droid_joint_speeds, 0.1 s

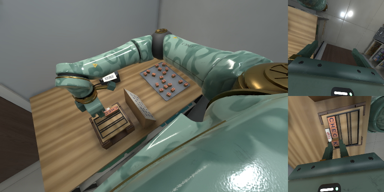R joints 84 20 -88 107 -139 111 143, 408 -37 130, -1 -1 -100, -100 5 1, 21. L joints 23 128 -16 115 153 -93 38, 334 462 347, 0 0 -100, 0 100 0, 110. Torso joints 314. Base. Head -40 56. Camera 130 -45 558, 43 -36 -83, -65 -76 0

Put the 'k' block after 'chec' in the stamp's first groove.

[-0.04, -0.01, -0.01, 0.00, -0.05, -0.03, 0.07, 1.00, 0.01, -0.01, -0.01, -0.01, 0.00, 0.00, -0.01, 0.00, 0.000, 0.000, 0.000, 0.00, 0.00, 0.00]
